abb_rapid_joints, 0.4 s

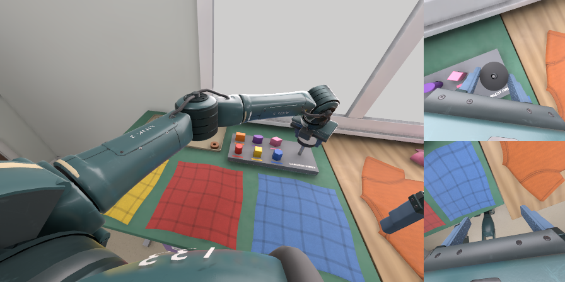R joints 106 69 -89 131 -75 98 -117, 328 -257 965, 0 0 -100, 0 -100 0, 110. L joints 85 -5 -86 52 -115 66 37, 633 -100 888, 47 -19 -86, -40 -92 -1, 59. Torso joints 314. Base. Head 24 41. Camera 106 34 1250, 69 31 -66, 41 -91 0
T_ROB_R: MoveAbsJ [106.0,68.9,-89.2,130.5,-75.3,98.2,-117.3], vmax, fine, tool0;
T_ROB_R: g_MoveTo 110.0;
T_ROB_L: MoveAbsJ [85.5,-5.5,-86.1,51.6,-114.6,66.3,37.2], vmax, fine, tool0;
T_ROB_L: g_MoveTo 58.7;
Set_torso [314.5];
Set_base [0.0,0.0,0.0];
Set_head [24.1,41.2];

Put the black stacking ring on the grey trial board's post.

T_ROB_R: MoveAbsJ [106.0,68.9,-89.2,130.5,-75.3,98.1,-117.4], vmax, fine, tool0;
T_ROB_L: MoveAbsJ [84.4,-5.7,-86.5,51.0,-115.1,65.1,37.1], vmax, fine, tool0;
T_ROB_L: g_MoveTo 48.8;
